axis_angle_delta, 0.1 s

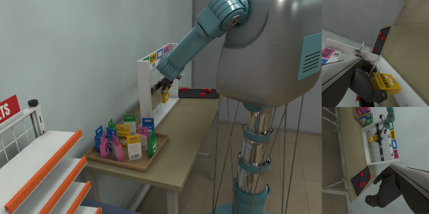R 358 -438 286, 44 -28 -85, 59 80 4, 24, tips 15 20 124, 15 74 126, 6 43 74. L 552 67 177, 31 19 -93, -49 87 1, 54, tips 15 -11 125, 24 -80 125, 6 -80 125. Base. Camera -557 990 703, 71 -57 -40, -64 -77 -4

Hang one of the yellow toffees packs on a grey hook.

right position: 0.0 0.0 0.0; thumb: 0.1 0.0 0.0; index: 0.0 0.0 0.0; middle: 0.0 0.0 0.0
left position: 0.6 0.4 -0.1; rotation: 0.61 -0.79 0.05 0.3; gripper: 3.9; thumb: 0.0 -0.5 0.0; index: 0.0 0.2 0.0; middle: 0.0 0.2 0.0
base: 0.0 0.0 0.0
